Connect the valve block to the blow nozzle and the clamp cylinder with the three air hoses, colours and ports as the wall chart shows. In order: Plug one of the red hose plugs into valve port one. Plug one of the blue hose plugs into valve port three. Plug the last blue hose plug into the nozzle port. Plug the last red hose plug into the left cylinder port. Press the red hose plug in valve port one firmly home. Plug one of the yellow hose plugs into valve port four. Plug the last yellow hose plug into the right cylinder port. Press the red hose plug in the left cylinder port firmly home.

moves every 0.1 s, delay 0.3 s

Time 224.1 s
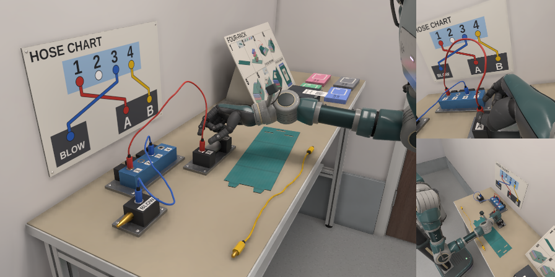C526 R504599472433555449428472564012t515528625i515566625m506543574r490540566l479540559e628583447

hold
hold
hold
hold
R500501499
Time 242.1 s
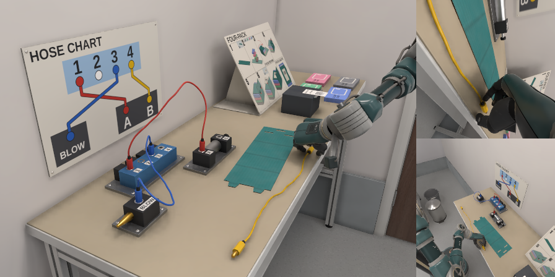C526 R576619484531576558412500548016t514525624i515567625m506543574r490540566l479539560e646555491

R500501504502500502500
Rt500503499i500502500
R500501501
Ri500497500
R500501501t500502500i500495500
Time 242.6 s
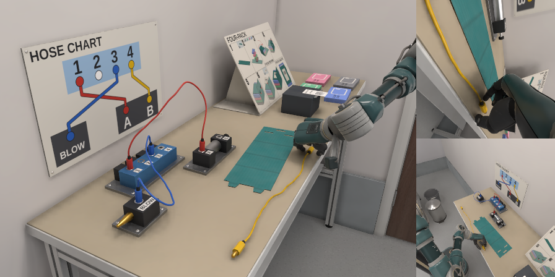C526 R576618485529575559412497548018t515522625i515568626m506543574r490540566l479539560e647555491

Rt500501500
Ri501493500
Ri501493500
Ri501492500
Ri501490499
Ri502489499
Ri502488499
Ri502488498
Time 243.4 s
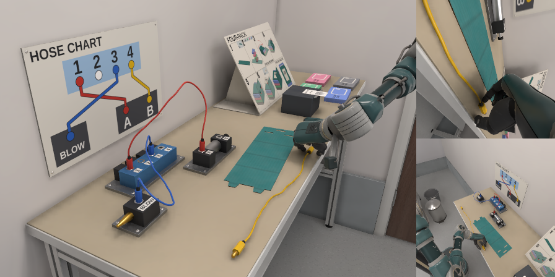C526 R575618485529575559412496548018t515520625i515564627m506543574r490540566l479539560e646555492

Rt500511498i502486495m501500499r500500499l500500499
Rt501519496i504480492m501500497r500500497l500500497
Rt501526493i504477489
Rm500500497r500500497
Rm500500497r500500497l501501497
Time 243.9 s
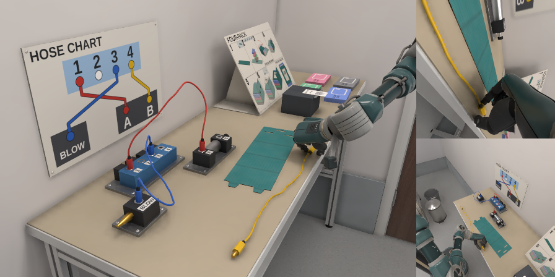C526 R576618485529575559412496548013t516521625i516555626m506543574r490540566l479539559e647555492

Ri501486493m500500497r500500497
Rm500500497r500500497
Ri501486493m500500497r500500497l500500498
hold
Rm500500497r500501497l500500498
hold
R499499500
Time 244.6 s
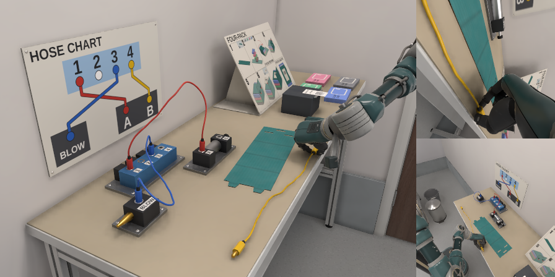C526 R576618486529575559413496548008t517523625i519548623m507543567r490540560l479540554e647555492

R499494500m500501498r499501499l500501499
R499484500500500500500
R499478499t503516496i501488494r500501499l500501499
R500484498t505508499i500493497m500501499r500501499l500501499
Rt506506499i500495498
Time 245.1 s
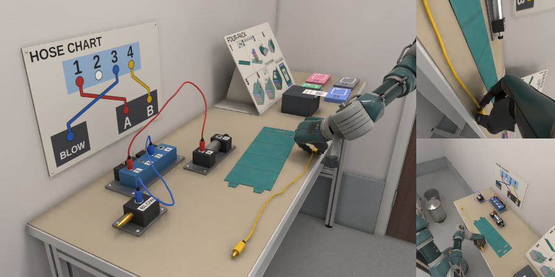C526 R576617486529575559412496548006t514525624i519548624m507544564r490541557l479540552e647554492

Rr500502499
Rt503507499
hold
Rt500510498i500491497
R497496502497500501500t500513497i501487495
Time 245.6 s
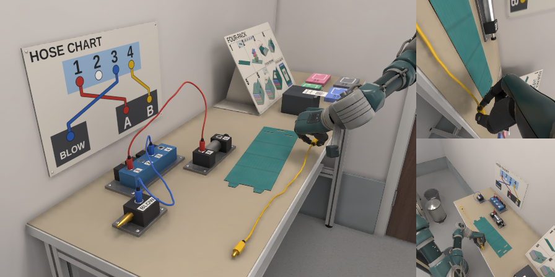C526 R576611486529575559412497548007t516525624i518550624m507545562r490542556l478542551e647552494

R488489509491499504500t501514497i502486495
R481483515486498507500t502515497e500462522
R478480516484498508500t502517496i503484493e499456523
R477480516484498508500t503520495i504481491
R475481515484498508500t503523493i504478489
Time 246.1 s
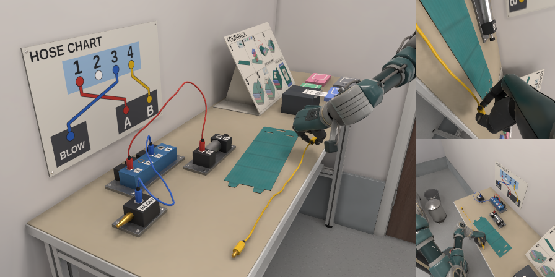C526 R574610487527579555412497548007t516526624i517549625m507545562r490543555l478542551e647549496

R474483515484499508500t504526492i505476487
R472484514484499508500t504529490i506473485
R470485514484499507500t504531489i506471483
R469486513484499507500
R468488512483499508500
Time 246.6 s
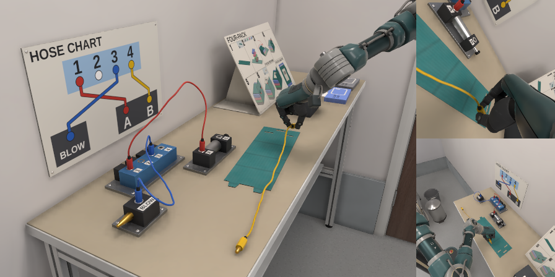C526 R560601495515594530411500546006t515526625i517549625m507545562r490543555l478542551e646529505

R467490511483499508500t505531488
R466492509484499508500
R466493508484499507500
R464494507484499507500
R462495506484499507500
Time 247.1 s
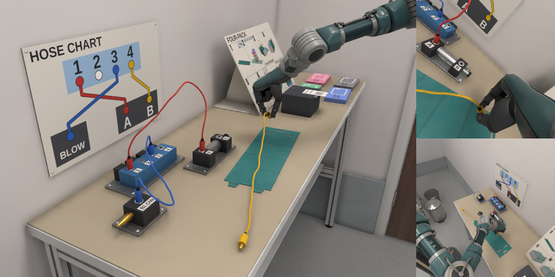C526 R543595500503600500410502544006t514526625i517548625m507545562r490543555l478542551e643525507

R460496504484499507500t505524493i504477488
R459497502484500507500t506525492i505477487
R459499499484500507500t505518495i503482491
R459501497484500507500t505516496i503484493
R460502494484500506500t504515496i503486493
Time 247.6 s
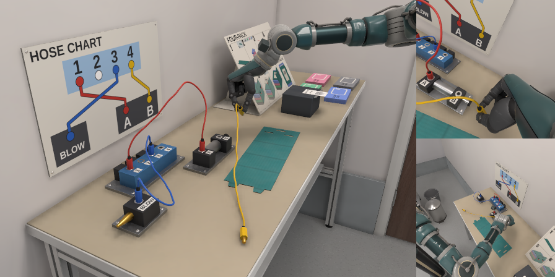C526 R523592503492595471409505541006t514526624i517549625m507545562r490543555l478542551e632538504

R461503491484500506500i503486494
R460505486485500506500t503515497
R457507480488500505500
R456508476491500504500t503516496i503484493
R459509475493501503500t503520494i504481491
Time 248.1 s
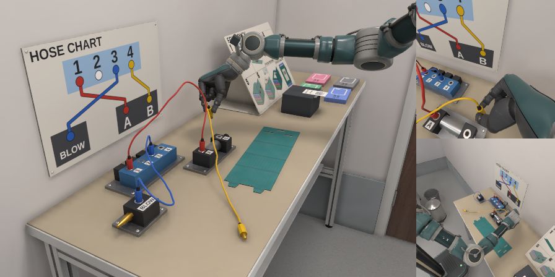C526 R500592500482581444408507539007t516525624i517549625m507545562r490543555l478542551e612551496

R467509476494501502500t503523493i504479489
R475507480495501502500t504526492i505476487
R483504486497500502500t504525492i505477487
R492502492499500501500t504517496i503485493
Rt503516496i502487494
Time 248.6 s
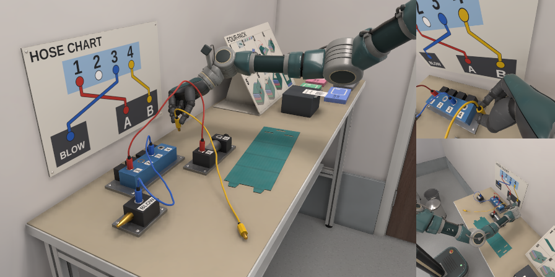C526 R479596488478568430408508537006t515525625i517548625m507545562r490543555l478542551e590556484

R502499499
Rt503516496
Rt504515496i499486493
hold
Rt506515497i499485493
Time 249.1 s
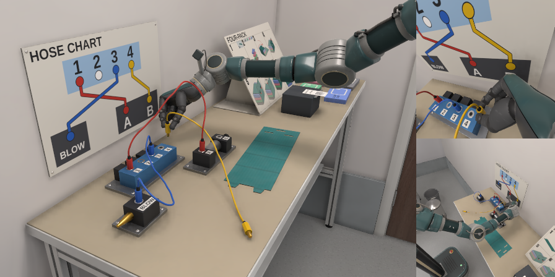C526 R474597485477566428407508537006t515525625i521548625m507545562r490543555l478542551e585556481

hold
R502498499i502486494
hold
hold
R495501485499500503500
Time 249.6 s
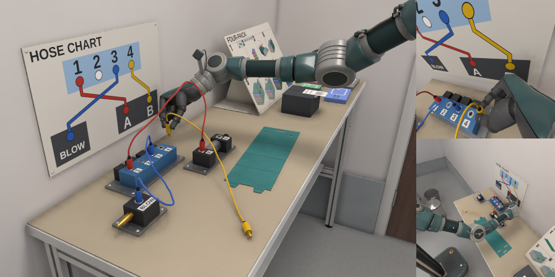C526 R474597485477566428407508537007t516524625i517548624m507545562r490543555l478542551e585556481

R490504473498500505500
R489504472498500505500t503518495i503485493
R493502481499501504500t503516496i503486494
R497500490
hold
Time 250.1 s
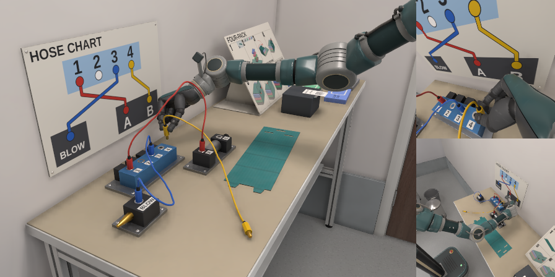C526 R472598480475564427407505537007t517525625i517548625m507545562r490543555l478542551e585558479

hold
hold
hold
hold
R501501499501500500500
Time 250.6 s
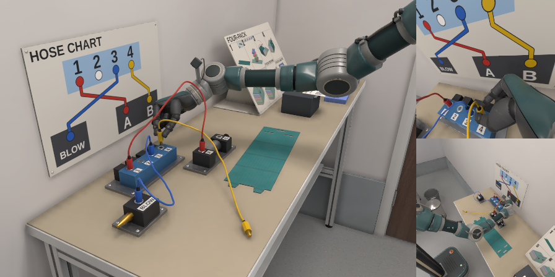C526 R470599475472562427407502538007t517525625i517548625m507545562r490543555l478542551e585560476

R501503499502500501500t502516496i503486493
R501505498
R502505498
R502505498
R501505499
hold
Rt501517496i503484493
